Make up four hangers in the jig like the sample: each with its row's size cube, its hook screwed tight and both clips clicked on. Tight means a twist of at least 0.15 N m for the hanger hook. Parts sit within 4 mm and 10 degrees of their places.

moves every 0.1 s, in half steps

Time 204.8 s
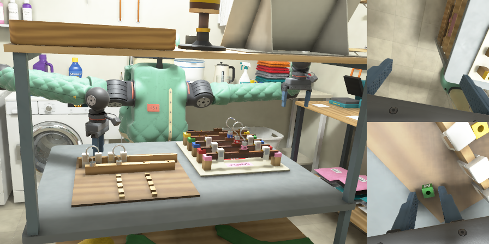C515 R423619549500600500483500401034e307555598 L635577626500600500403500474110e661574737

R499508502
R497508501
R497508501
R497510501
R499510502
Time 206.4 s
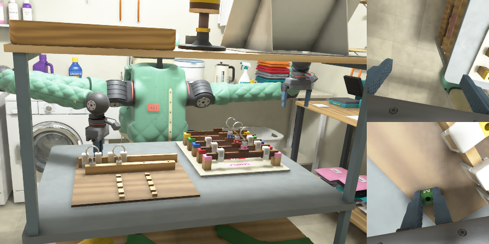C515 R423623549500600500483500402017e307556598 L635577626500600500403500474110e661574737

R514458508500504500500
R544458519500512500500e537464470
R574466528500520500500e558452451
R593474534500524500500e572446441
R596480537501524498500e576448443
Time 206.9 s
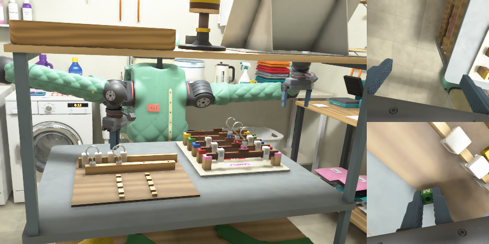C515 R441614556499600500467500406017e317546589 L635577626500600500404500474110e661574737

R596482537501524498500e583452442
R594482536501524498500e586456444
R596482537501526498500e594454446
R596482537498526499500e594456451
R596482537498524499500e601458454
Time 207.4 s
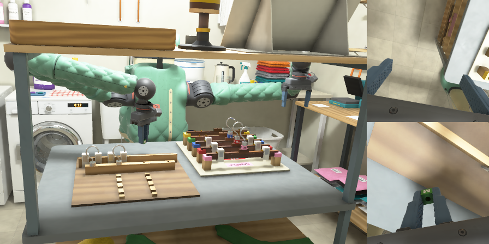C515 R468610565499600500446499416017e341533575 L635577626500600500403500474110e661574737

R596482537501524498500e605458461
R594480536501524498500e602460466
R593482538501524498500e609462470
R596482537501526498500e612462473
R594482536498526499500e611468480
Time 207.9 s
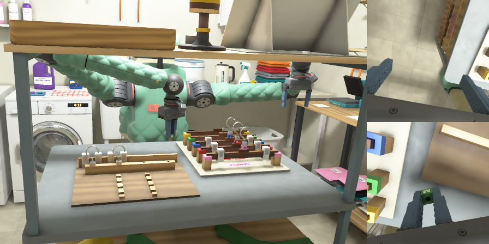C515 R495605575500600500427500431017e369520567 L635577626500600500403500474110e661574737

R594480536498524499500e612470485
R596482537501524498500e612470489
R596482537501526498500e614470495
R593482538501524498500e612476498
R593480538499524497500e609478504
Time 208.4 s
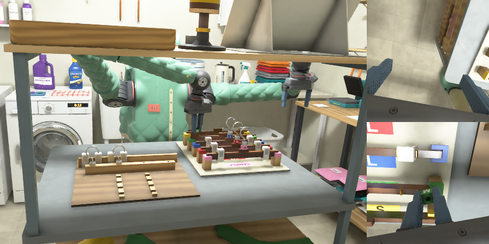C515 R522601585500600500413500451017e399510566 L635577626500600500404500474110e661574737

R594480536498524499500e611480509
R592482535500524500500e609484513
R590484535501524498500e605488515
R579492531501522498500e594494514
R565502528499518497500
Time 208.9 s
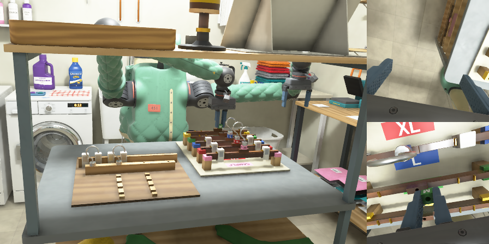C515 R545598593499600501405500470017e426504571 L635577626500600500403500474110e661574737

R534514516498510499500
R511520506
R499514502
R497504501501500498500
hold
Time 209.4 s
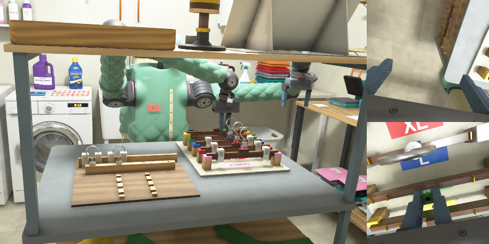C515 R550602595500600500403500474017e432505571 L635577625500600500403500474110e661574737

hold
hold
R497502501
R496506500
R496508500
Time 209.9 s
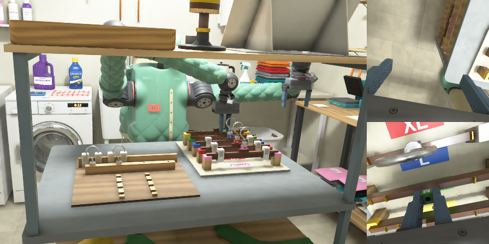C515 R550603595500600500403500474017e432506571 L635577626500600500404500474110e661574737

R497508501
hold
R497498501
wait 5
R498498504500500500515
hold
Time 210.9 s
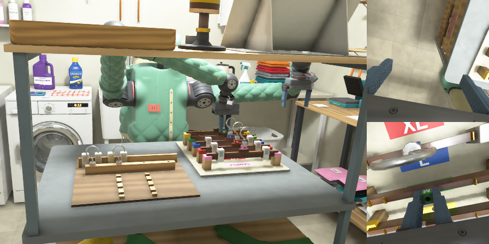C515 R550604595500600500403500474017e432506570 L635577626500600500403500474110e661574737

R496496503
R497496501
hold
hold
hold
R496482500500498500500
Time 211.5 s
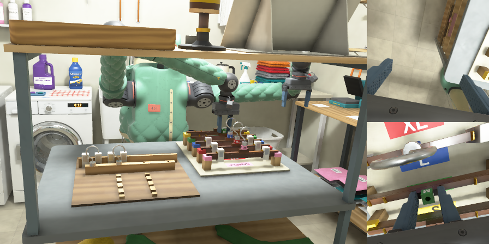C515 R550604595500600500403500474032e432506570 L635577626500600500403500474110e661574737

R490462497500496500500
R469460481498488499500
R440472459498474499500e438516480
R419484443500466500500e418528472
R415490439502464501500e418536472
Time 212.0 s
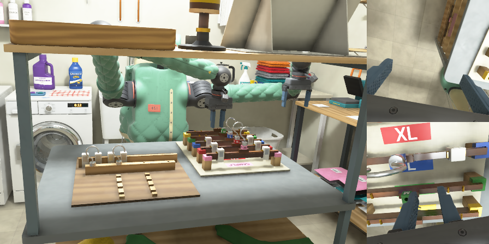C515 R539596587500600500409500458032e417508568 L635577626500600500403500474110e661574737

R414494436500462500500e417538474
R413496438500462500500e415540477
R416496441499462502500e418540484
R415494439499462502500e418542488
R415494439500464500500e419540491
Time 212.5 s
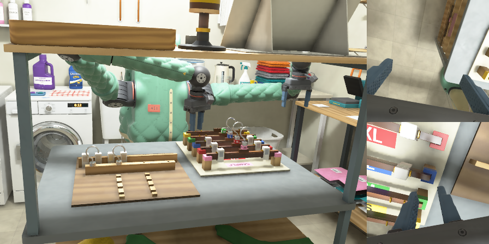C515 R516596570500600500431500428032e391517563 L635577626500600500404500474110e661574737

R413494438500464500500e419540495
R415496439499464502500e426540499
R413496438499462502500e425542501
R413494438500460500500e427540504
R413494438500462500500e430538508
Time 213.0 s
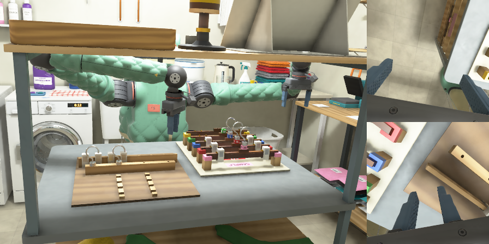C515 R495595554500600500457500410032e366527565 L635577626500600500403500474110e661574737

R413494438498462499500e433538512
R417494440497462501500e440536511
R417496440499464502500e446536512
R417496440500464500500e450534514
R415496439500462500500e449534516
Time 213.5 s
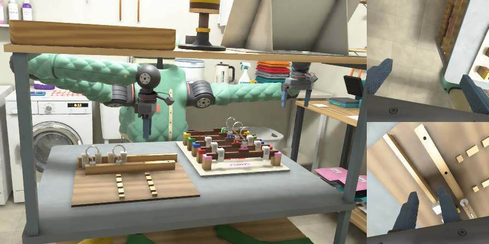C515 R469594535500600500495500400032e347537570 L635577626500600500404500474110e661575737

R412494440499462502500e453530516
R419502443499464502500e461528513
R426510447500468500500e468530510
R449526464500478500500e480528503
R476542485
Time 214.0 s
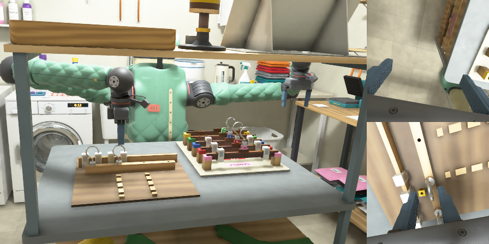C515 R449597520500600501525501403032e335545575 L635577626500600500404500474110e661575737

R495550497497498501500
R499554502
R498548504
R496534503e506512492
R497520501
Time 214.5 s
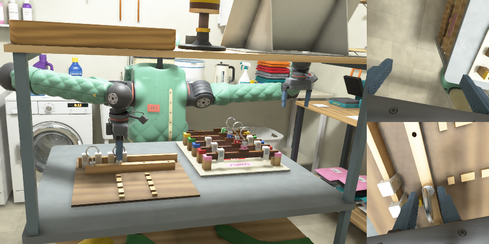C515 R449611520500600500526500403032e334550574 L635577625500600500403500474110e661575737

hold
R499500502
hold
R497498501501500498468
hold
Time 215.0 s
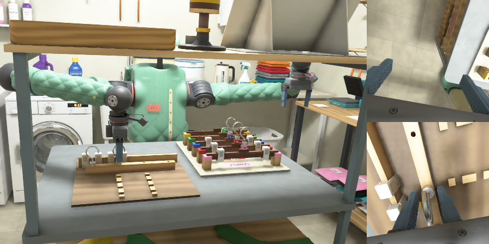C515 R449612520500600500526500403032e334551573 L635577626500600500403500474110e661575737

R497496501500500500500
hold
hold
hold
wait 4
R497476501
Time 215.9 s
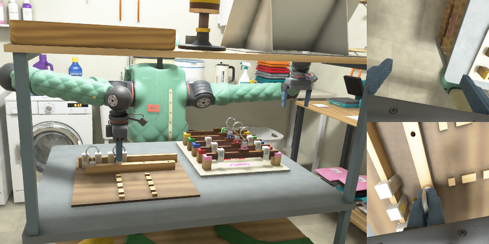C515 R449612520500600500526500403004e334551573 L635577626500600500403500474110e661575737

R497452501
R498438504e512476499
R506436510e514472499
R533446527500498500500e529474488
R560464548500496500500e546476477
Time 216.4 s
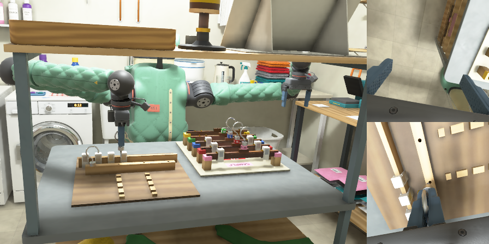C515 R452597522500600500527500404004e336544574 L635577626500600500404500474110e661575737

R575478558500496500500e555476473
R580482563500496500500e561476471
R581484566500496500500e565478471
R584484567501494498500e572476471
R583486565e574478471
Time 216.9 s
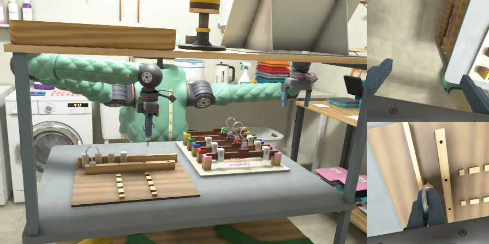C515 R475593539500600500531500405004e351537568 L635577626500600500403500474110e661575737

R583486565501496498500e579478472
R582486564500496500500e579478474
R584484567500494500500e586476475
R581484566e586478480
R582484564501496498500e586478483
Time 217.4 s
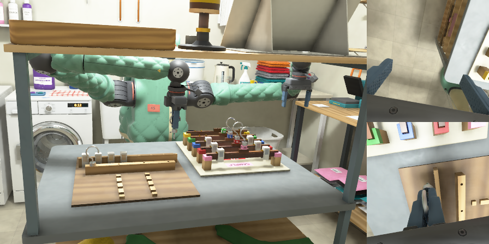C515 R499590557499600500534500406004e373529562 L635577626500600500403500474110e661574737

R582484564501494498500e590480484
R581484566e595480487
R581486566500496500500e598482491
R583484565501494498500e600482495
R585484566e601484497
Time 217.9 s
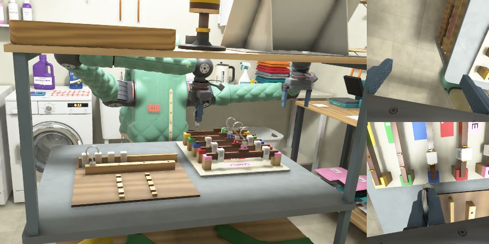C515 R522586574500600500539501408004e397522560 L635577626500600500403500474110e661574737

R583486565498496499500e604484501
R581486566498494499500e604486505
R578486562501496498500e598490507
R569492557501496498500e591496508
R555500545e576502506
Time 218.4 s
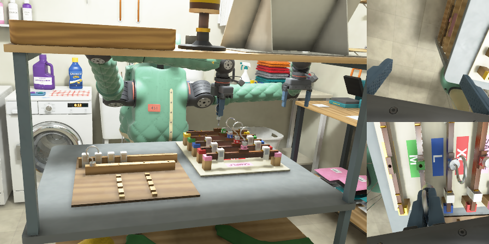C515 R545584591500600500542500409004e422516562 L635577626500600500403500474110e661574737

R532512529e554510501
R512520511e531516496
R501514503
R496502503500498500500
hold
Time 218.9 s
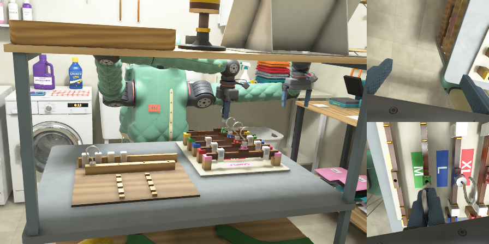C515 R550587595500600500543500410004e428518563 L635577625500600500403500474110e661574737

R498498504500500500500
hold
R496500503
R495504504
R498506504
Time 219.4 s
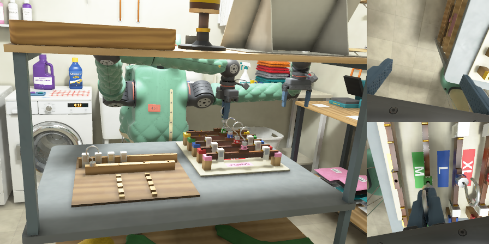C515 R550588595500600500543500410004e428518562 L635577626500600500404500474110e661574737

R498508504
R496508503
R496508503
R497508501
R497508501
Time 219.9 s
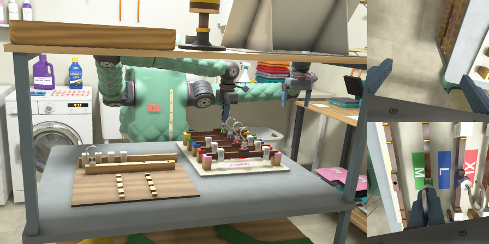C515 R550591596500600500543500410004e429519562 L635577626500600500403500474110e661574737

R496508503
R496508503
R497508501
R497508501
R497508501e512506499
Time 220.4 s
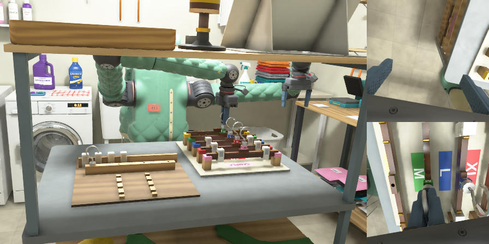C515 R549594596500600500543500410004e429521561 L635577626500600500403500474110e661574737

R497508501
R498504504
R497496501
hold
hold
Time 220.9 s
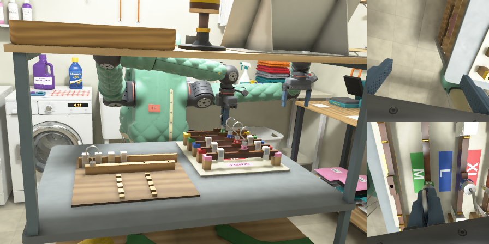C515 R549595595500600500543500410004e429521561 L635577626500600500403500474110e661574737

hold
hold
hold
R498498504500516500500
R498498504500538500500
R496498503500568500500e511472517
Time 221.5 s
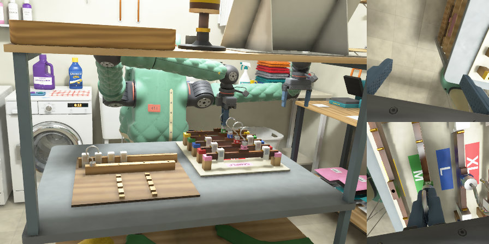C515 R550595596500600500524500403004e429519562 L635577626500600500403500474110e661574737

R497498501500592500500
R497498501500602500500e514454530
R497498501500606500500
R497498501500608500500e518448539
R497498501500608500500
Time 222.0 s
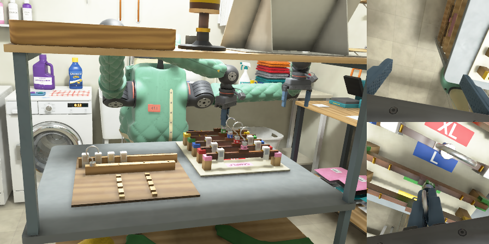C515 R549596596500600500432500426004e430505571 L635577626500600500403500474110e661574737

R497498501500606500500e524448544
R497498501500606500500
R498498504500604500500e528446554
R496498503500606500500
R496498503500608500500e535448562
